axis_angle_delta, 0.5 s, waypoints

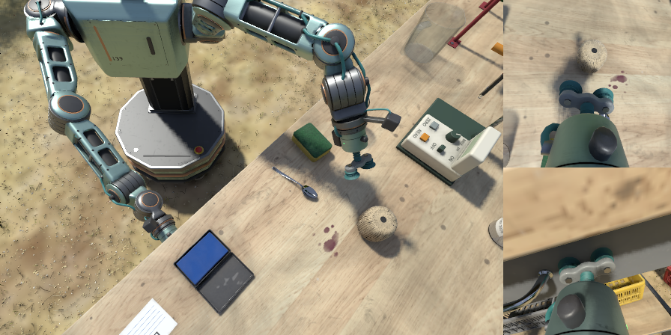R 788 214 52, 77 63 -11, 63 -78 1, 0. L 632 605 277, 56 36 -75, 54 -84 0, 40. Camera 910 327 848, -44 6 -89, 2 100 6

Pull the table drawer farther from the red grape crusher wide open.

right position: -13.3 -13.1 0.2; rotation: 0.00 0.00 -1.00 0.2
left position: 7.6 4.6 -0.6; rotation: 0.54 -0.84 -0.04 6.9
